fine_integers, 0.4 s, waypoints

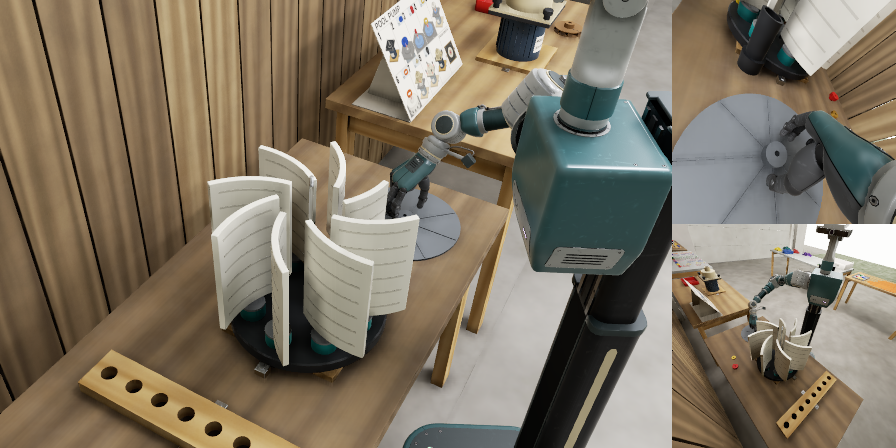R 215 -459 744, 1 0 -100, 85 53 1, 63, tips 15 8 124, 24 86 125, 6 85 125, -10 40 66, -21 39 60. Base. Camera 416 863 1801, -2 -76 -64, -100 -1 4
21480,-45865,74357,15180,27423,68,6252,1506,803,12405,2367,8575,12520,603,8537,12485,-977,3993,6609,-2104,3903,5953,0,0,0

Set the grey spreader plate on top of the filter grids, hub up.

21756,-45812,74165,15181,27422,68,5768,1506,1203,12405,2367,8275,12520,603,8237,12485,-982,3984,6607,-2157,3903,5957,-2,11,2
